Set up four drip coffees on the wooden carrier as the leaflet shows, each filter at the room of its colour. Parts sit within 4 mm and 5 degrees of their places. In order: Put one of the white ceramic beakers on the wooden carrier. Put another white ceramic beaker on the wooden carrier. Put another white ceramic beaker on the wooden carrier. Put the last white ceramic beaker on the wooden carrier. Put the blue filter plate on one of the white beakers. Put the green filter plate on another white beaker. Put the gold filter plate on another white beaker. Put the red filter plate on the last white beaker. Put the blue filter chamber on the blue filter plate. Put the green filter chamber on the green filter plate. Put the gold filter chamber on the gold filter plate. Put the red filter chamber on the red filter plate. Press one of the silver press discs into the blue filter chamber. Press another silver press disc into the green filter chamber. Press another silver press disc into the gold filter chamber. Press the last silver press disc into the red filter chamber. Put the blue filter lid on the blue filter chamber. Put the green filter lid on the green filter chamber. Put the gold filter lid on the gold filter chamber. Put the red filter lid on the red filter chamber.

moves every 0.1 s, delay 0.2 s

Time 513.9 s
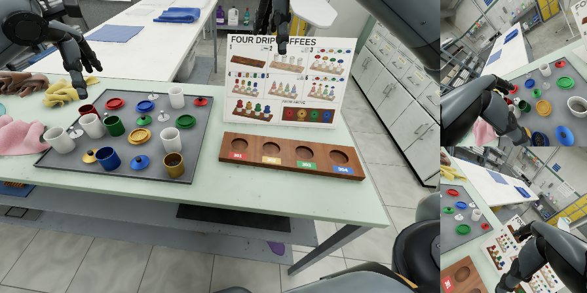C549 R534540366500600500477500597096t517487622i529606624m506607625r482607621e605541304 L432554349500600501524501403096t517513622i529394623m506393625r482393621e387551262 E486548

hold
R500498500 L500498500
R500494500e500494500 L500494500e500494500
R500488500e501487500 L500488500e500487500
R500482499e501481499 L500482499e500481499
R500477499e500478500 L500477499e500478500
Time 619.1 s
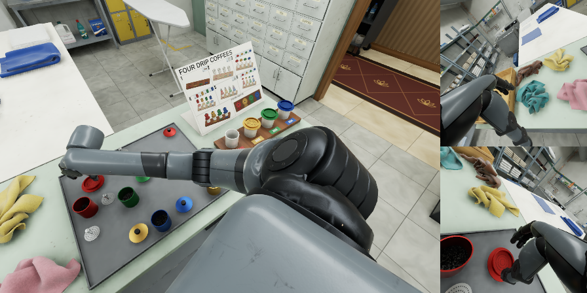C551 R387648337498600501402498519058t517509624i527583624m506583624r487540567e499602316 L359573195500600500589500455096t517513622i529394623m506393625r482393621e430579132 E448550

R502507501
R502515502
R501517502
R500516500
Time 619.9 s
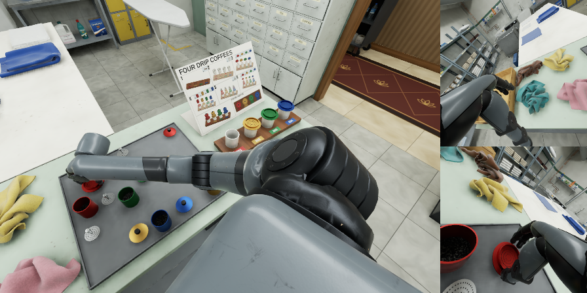C551 R387657338498600501402498519058t517509624i527583624m506583624r487540567e499603314 L359573195500600500589500455096t517513622i529394623m506393625r482393621e430579132 E448550

R501503500
Rt500503500i500497500m500498500
R500503500t500505500i499495500m500495500
hold
Rt501501500i500501500
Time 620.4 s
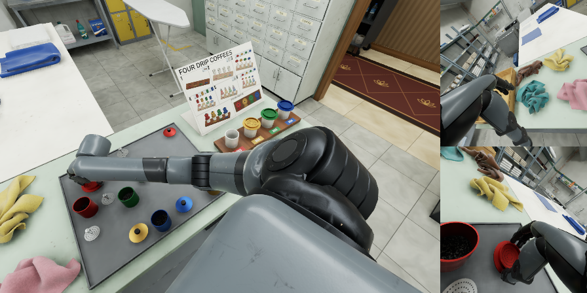C551 R387658338498600501402497519057t516509624i527583624m506583624r487540567e498603314 L359573195500600500589500455096t517513622i529394623m506393625r482393621e430579132 E448550

Rt501504500i500499500m500500501
Rt501508500i500496500m500498500r500500498
Rt501513500i499494500m500496500r500500497
Rt501513499m500495499
Rt501513499i500493500m500494499r500500497
Rr500500497
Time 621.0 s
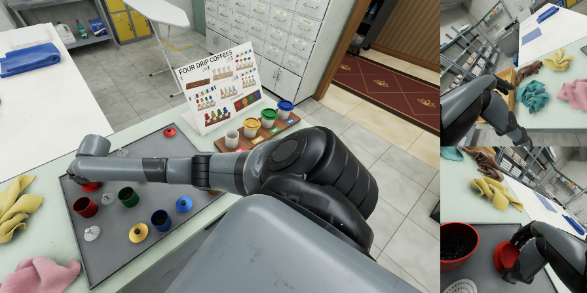C551 R387657338497600501402497519054t516511624i527581625m506581624r487540565e498603314 L359573195500600500589500455096t517513622i529394623m506393625r482393621e430579132 E448550

hold
Rr500500497
hold
hold
R501499500r500501498
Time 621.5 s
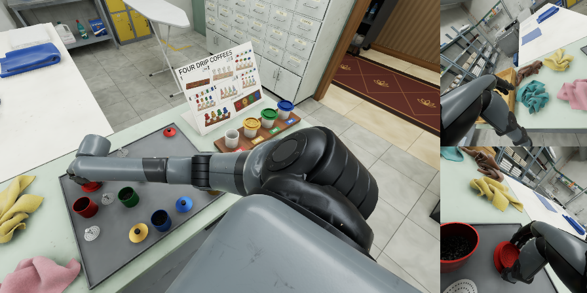C551 R387657338497600501402497519053t516511624i527581625m506580624r487540560e498603314 L359573195500600500589500455096t517513622i529394623m506393625r482393621e430579132 E448550

R502494501
R507488504500501500500
R515485506500502500500r500501499
R527483509500503500500
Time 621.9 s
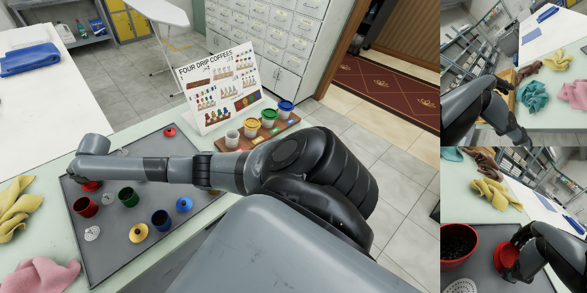C551 R388656338498600501402498520053t516511624i527581625m506580624r487541558e499603314 L359573195500600500589500455096t517513622i529394623m506393625r482393621e430579131 E448550

R536482513500504500500
R543483516500506500500r500501499
R547483518499508500500
R550483518499509499500
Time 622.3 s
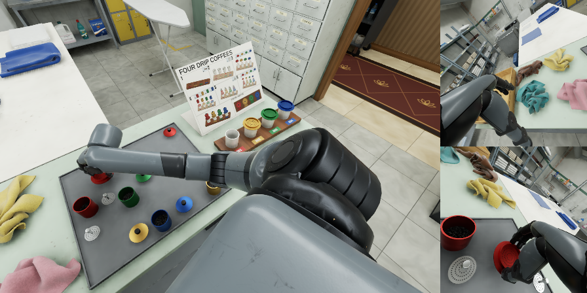C551 R400648343497600501403497525053t516511624i527581625m506580624r487542557e510607317 L359573195500600500589500455096t517513622i529394623m506393625r482393621e430579132 E448550

R550483518500509499500
R550485518500510499500
R551486519500511499500
R551487519500511499500
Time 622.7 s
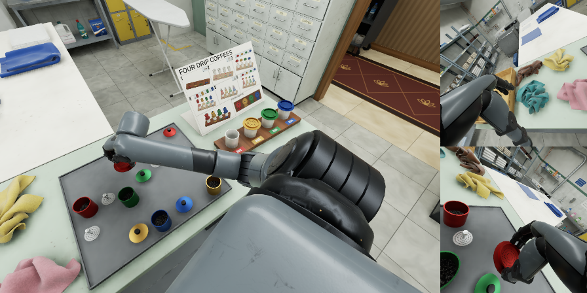C551 R422641350497600501407497538053t516511624i527581625m506580624r486543557e528610319 L359573195500600500589500455096t517513622i529394623m506393625r482393621e430579132 E448550

R551487519500512500500e540497496
R552488518499512500500
R552489518499512499500
R552491519500512499500
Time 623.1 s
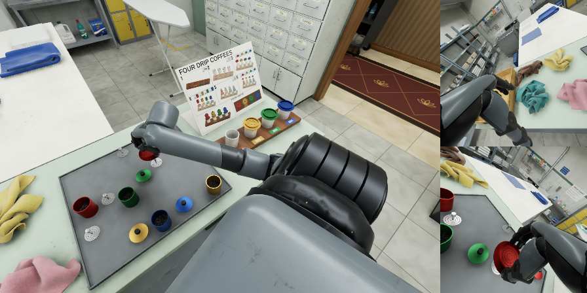C551 R444635358497600501415497553053t516511624i527581625m506580624r486543557e546610317 L359573195500600500589500455096t517513622i529394623m506393625r482393621e430579131 E448550

R552491519500513499500
R552492518500513499500
R552493518500512499500
R552495519500511499500
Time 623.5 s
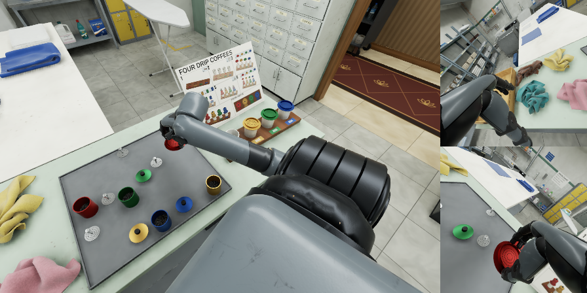C551 R466631366498600501427497568053t516511624i527581625m506580624r486543557e562609312 L359573195500600500589500455096t517513622i529394623m506393625r482393621e430579132 E448550

R552495519500511500500
R552496518500510500500
R552497517500509499500
R552499518500509499500
